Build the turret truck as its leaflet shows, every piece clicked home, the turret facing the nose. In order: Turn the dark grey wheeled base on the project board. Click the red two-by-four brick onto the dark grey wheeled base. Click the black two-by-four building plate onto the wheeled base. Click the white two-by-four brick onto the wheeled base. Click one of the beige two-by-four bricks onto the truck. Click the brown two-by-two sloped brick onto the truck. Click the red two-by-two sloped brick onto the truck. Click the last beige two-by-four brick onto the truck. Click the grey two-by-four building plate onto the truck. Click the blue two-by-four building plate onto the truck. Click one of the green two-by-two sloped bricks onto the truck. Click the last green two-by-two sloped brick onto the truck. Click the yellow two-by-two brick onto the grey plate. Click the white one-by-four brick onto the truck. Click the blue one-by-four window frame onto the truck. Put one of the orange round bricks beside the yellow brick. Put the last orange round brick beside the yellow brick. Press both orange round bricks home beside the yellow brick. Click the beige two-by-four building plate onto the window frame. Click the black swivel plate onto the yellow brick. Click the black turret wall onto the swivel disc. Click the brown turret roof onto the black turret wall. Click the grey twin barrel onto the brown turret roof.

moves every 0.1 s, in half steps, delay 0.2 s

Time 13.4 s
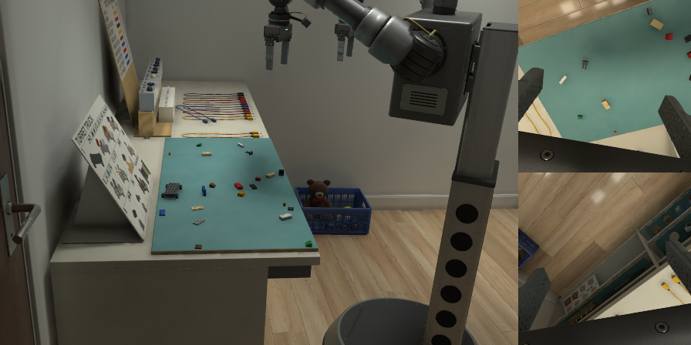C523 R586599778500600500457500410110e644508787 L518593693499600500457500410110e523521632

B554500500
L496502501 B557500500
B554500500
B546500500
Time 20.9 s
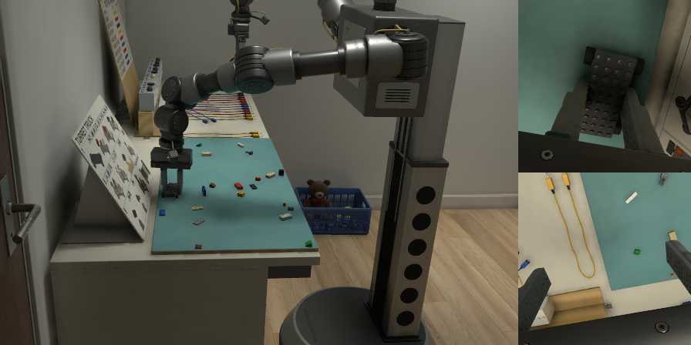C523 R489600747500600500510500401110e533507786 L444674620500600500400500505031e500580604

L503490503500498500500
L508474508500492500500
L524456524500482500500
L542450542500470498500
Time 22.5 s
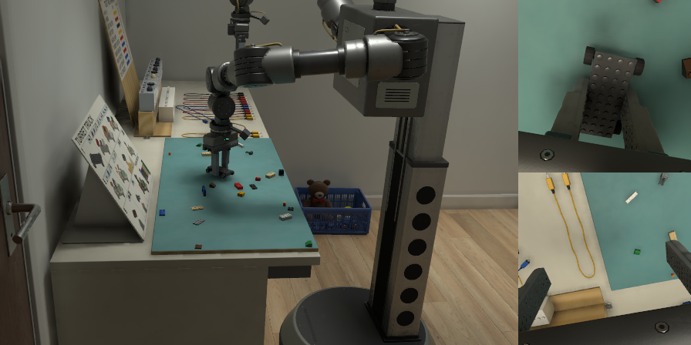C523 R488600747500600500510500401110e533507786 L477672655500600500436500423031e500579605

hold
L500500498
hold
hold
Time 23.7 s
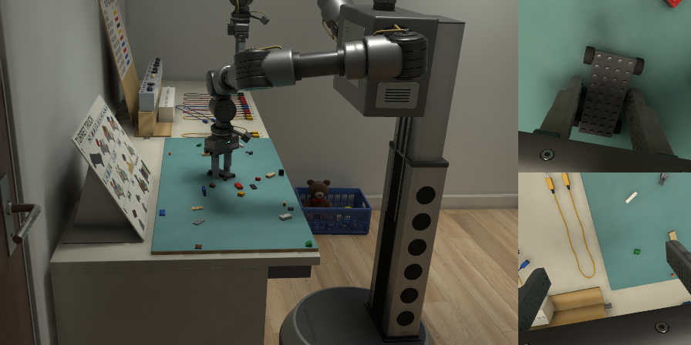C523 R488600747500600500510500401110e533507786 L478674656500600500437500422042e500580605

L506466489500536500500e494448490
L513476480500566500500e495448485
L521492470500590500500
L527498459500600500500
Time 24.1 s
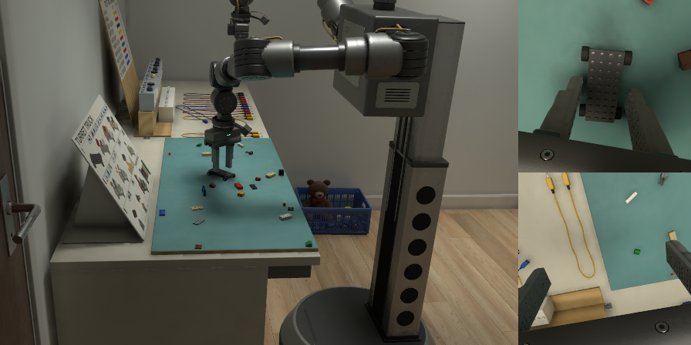C523 R489600747500600500510500401110e533507786 L479667655500600500424500435042e499573604

L531500450500602500496
L533500450500604500500
L533500452500606500500
L530500457500604500500
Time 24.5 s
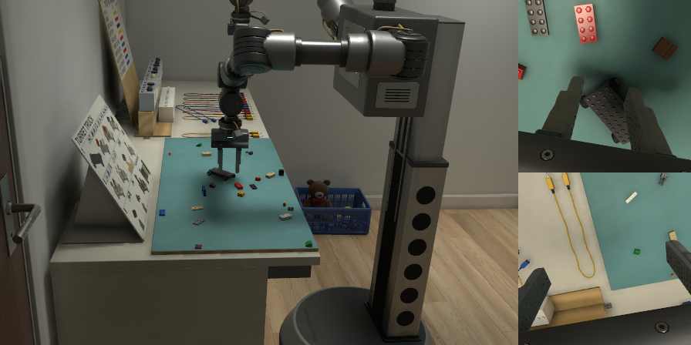C523 R488600747500600500510500401110e533507786 L485667646500600500400500504038e498566596

L522498464500602500500
L518500473500594498500
L513500478500582498500
L509502488500556500500
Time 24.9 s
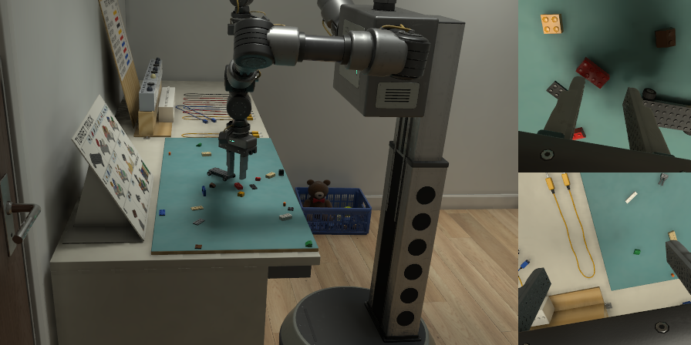C523 R489600747500600500510500401110e533507786 L490667637500600500430499572038e499561589

L506504493500530500500e501490506
L502504498500512500500e500494508
hold
hold
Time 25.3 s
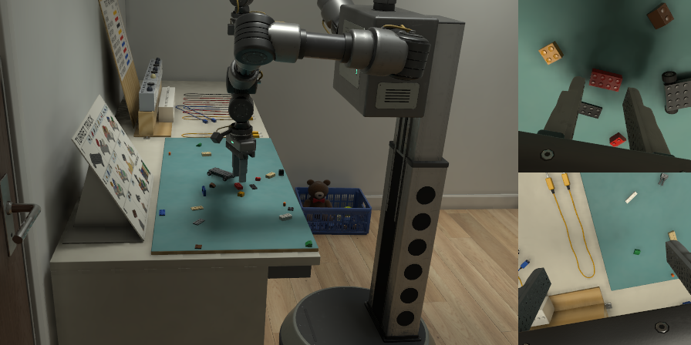C523 R489600747500600500510500401110e533508786 L492667635500600500460500592038e499558588

hold
L500510500500500500500e499516496
L500522500e498530498
L498528500e499538496
L498528500e499534496
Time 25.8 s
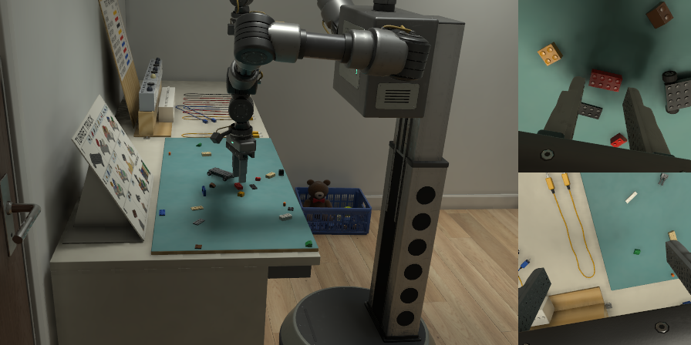C523 R489600747500600500510500401110e533508786 L492668635500600500460500592038e499559588

L500520498e499524496
L500512498
L500506500
hold
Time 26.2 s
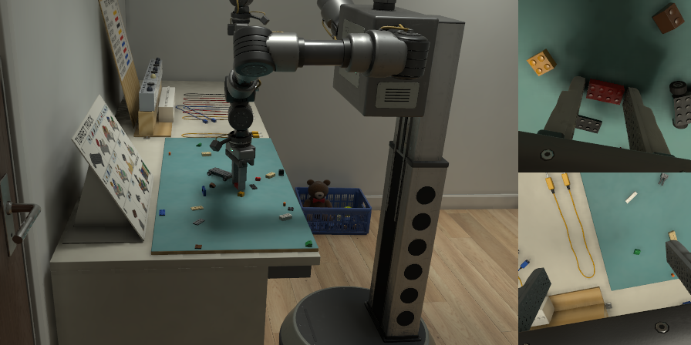C523 R488600747500600500510500401110e533508786 L492674635500600500460500592038e499566587

hold
L500502500500500500462
hold
hold
hold
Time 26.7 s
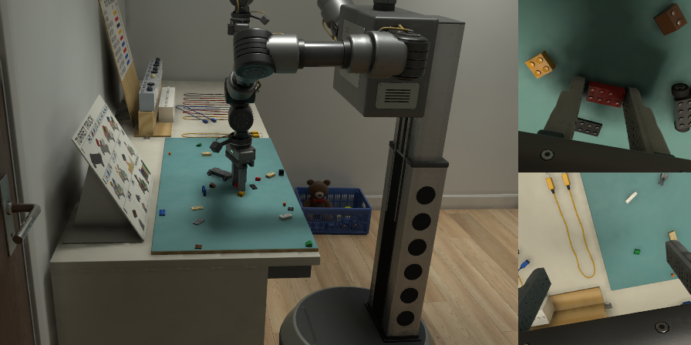C523 R489600747500600500510500401110e533508786 L492674635500600500460500592038e499567587

hold
hold
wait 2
L499488504500506500500
L496474507500516500500
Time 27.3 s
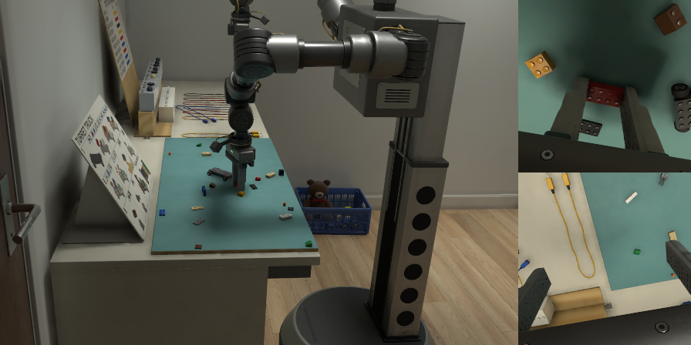C523 R489600747500600500510500401110e533508786 L492674635500600500460500592032e499567587

L489466520500542500500
L482466535500570500500
L473478547500590500500e498466563
L470492553500596500500
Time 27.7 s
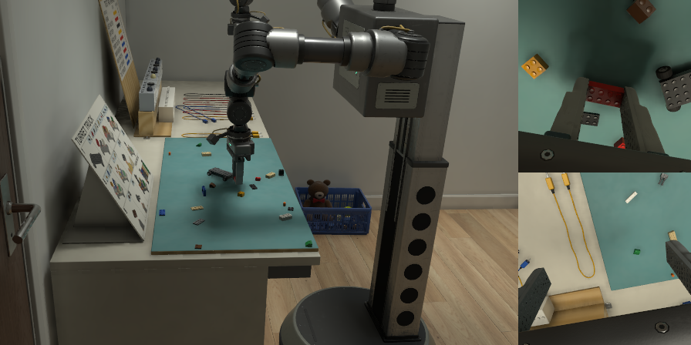C523 R489600747500600500510500401110e533508786 L490669638500600500481500598032e499563589

L473500547500590500500
L480504537502578500500e501508535
L487508520502552500500e500514518
L494512509502528500500e500512510
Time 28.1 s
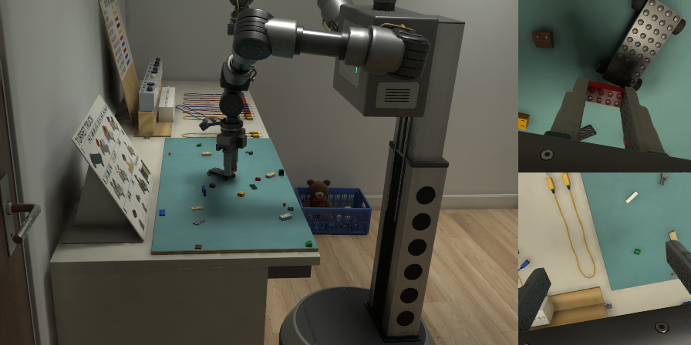C523 R488600747500600500510500401110e533507786 L485668648501600499546500589032e499558602

L498510502500512502500e500506508
Le500502502
hold
hold
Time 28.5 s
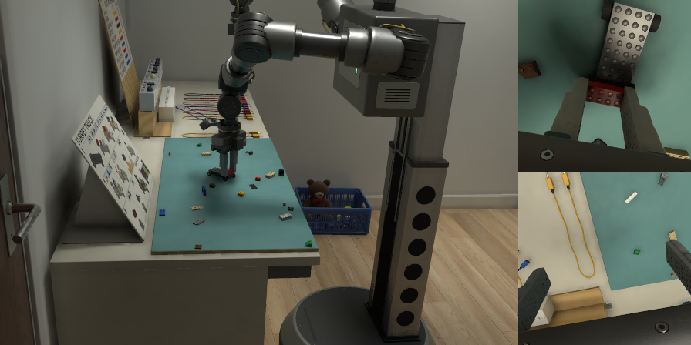C523 R488600747500600500510500401110e533507786 L483670650500600500562500578032e499560605

L500500502
hold
hold
L502500502
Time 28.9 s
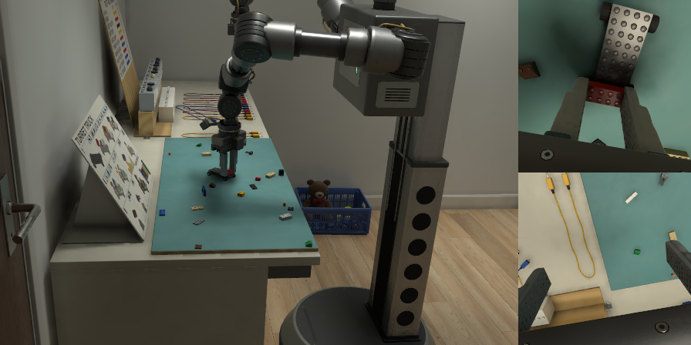C523 R489600747500600500510500401110e533507786 L483670650500600500562500578032e499560606

L505504505
L507506508e498514498
L503506505e498522491
L502508500e498518491
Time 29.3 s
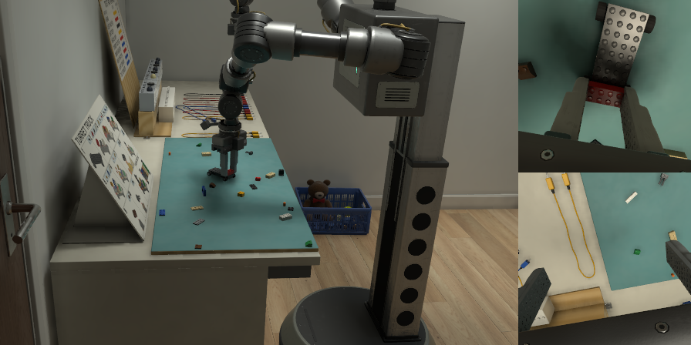C523 R489600747500600500510500401110e533507786 L484670651500600500562500578032e499560606

Le499514494
hold
hold
L500508500
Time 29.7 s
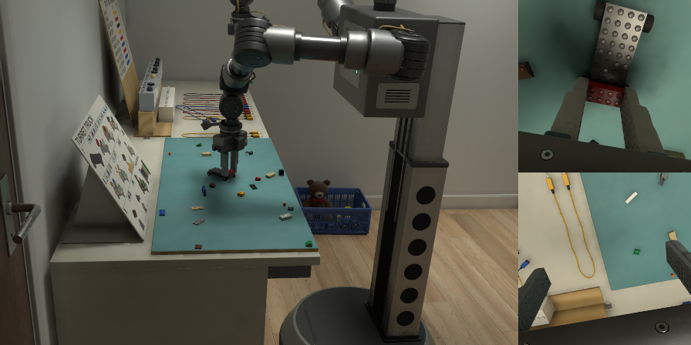C523 R489600747500600500510500401110e533508786 L484670651499600500562501578032e499563605

hold
L502506498
L502502498
L502500500500500498510
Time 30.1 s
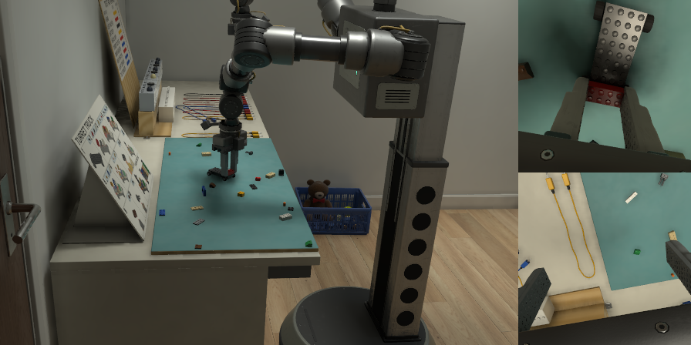C523 R489600747500600500510500401110e533508786 L484670651500600500562501578032e499563605

L500498500500500498505
hold
hold
hold
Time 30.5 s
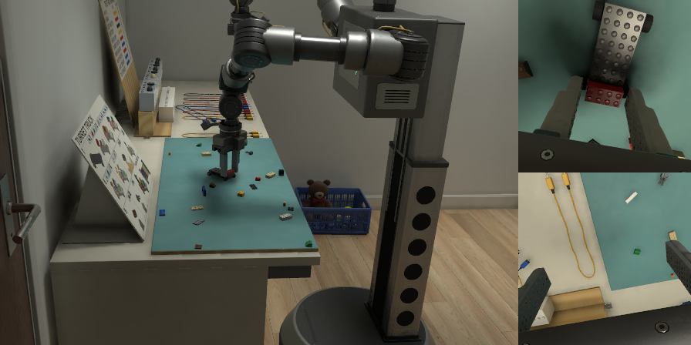C523 R488600747500600500510500401110e533508786 L484670651500600500562500578042e499563605

hold
L500494500
L500480500
L500478500
L502488498
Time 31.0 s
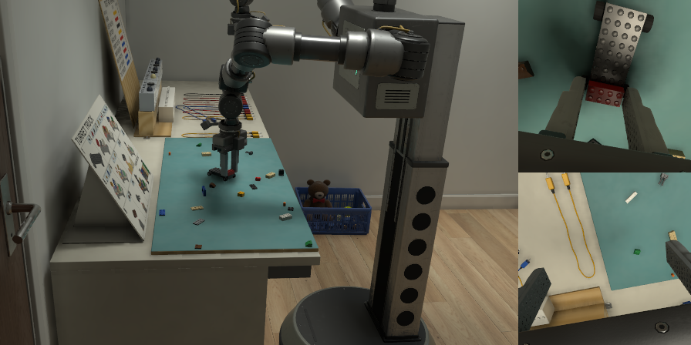C523 R488600747500600500510500401110e533508786 L484670651500600500562500578037e499563604

L502498498
hold
L500500500500500500480
hold
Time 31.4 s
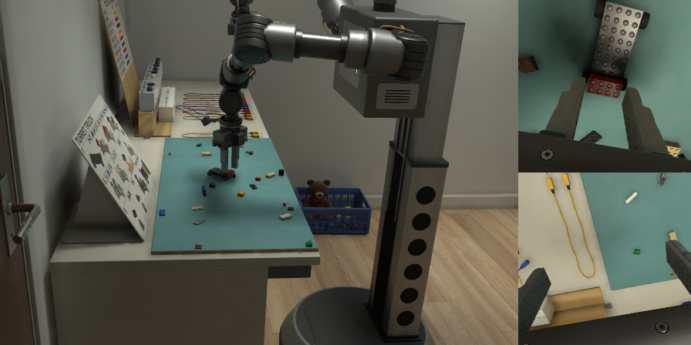C523 R489600747500600500510500401110e533508786 L484667651500600500562500578037e499561604

hold
L500500500
hold
hold
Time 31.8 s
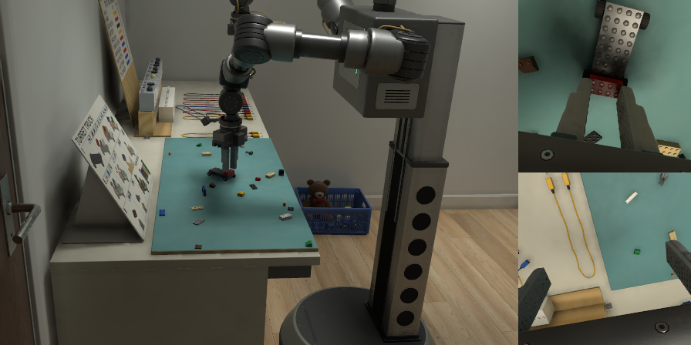C523 R489600747500600500510500401110e533508786 L484667651500600500562500578018e499561604

hold
L500506500
L500514500
L500520500
L502528498
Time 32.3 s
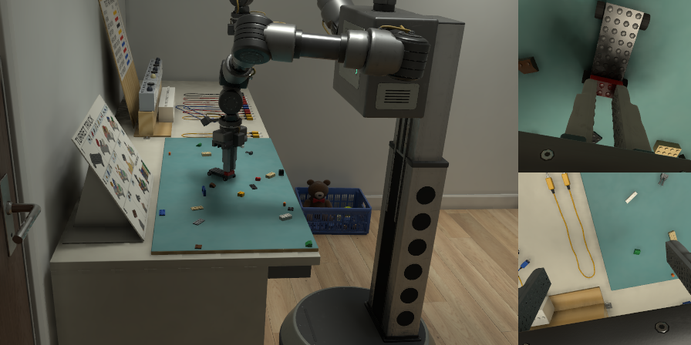C523 R489600747500600500510500401110e533508786 L484667651500600500562500578017e499561604

L502530498
hold
hold
L502514498
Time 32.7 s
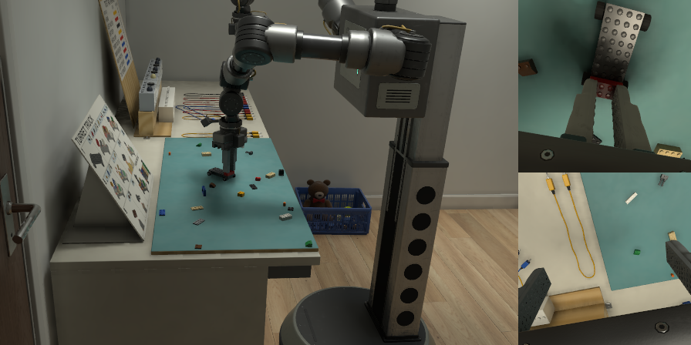C523 R489599747500600500510500401110e533508786 L484668651499600500562500578017e499562604

L502500498
L507490495500492500500
L515482489500480500521
L532482476500456500500
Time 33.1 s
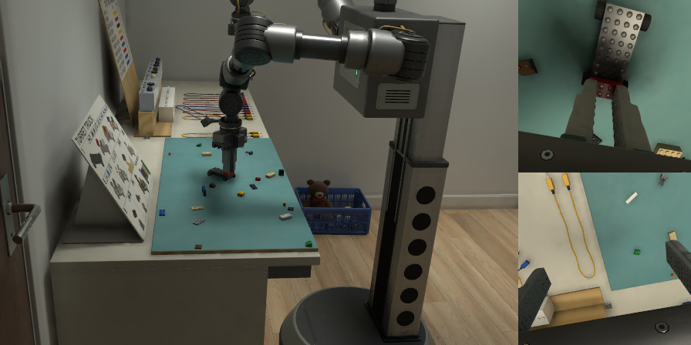C523 R489600747500600500510500401110e533508786 L484668651500600500562500578017e499562604

L549490464500432500500
L559498456500418500500e500508443
L560502452500414500500
L552506458500420500500
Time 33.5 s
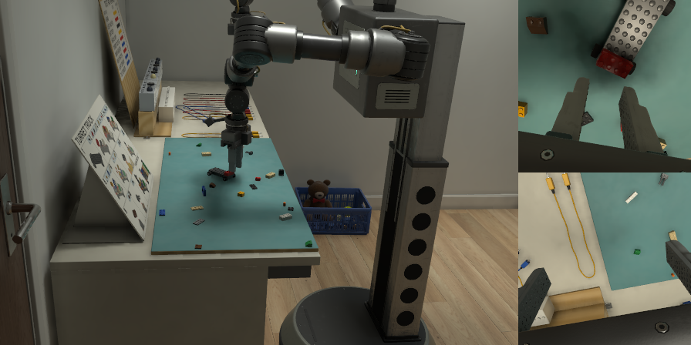C523 R489600747500600500510500401110e533508786 L490665647500600500536500593037e499561597

L541510470500434498500
L527514481500456498500
L514514491500476500500
L507510495
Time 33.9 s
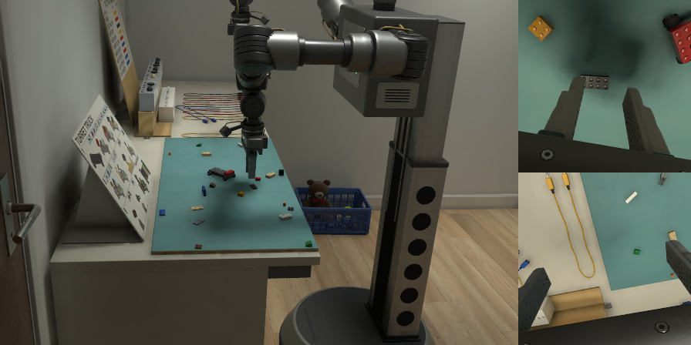C523 R489600747500600500510500401110e533507786 L501666638500600500479500598038e499565586

hold
hold
hold
L500510500
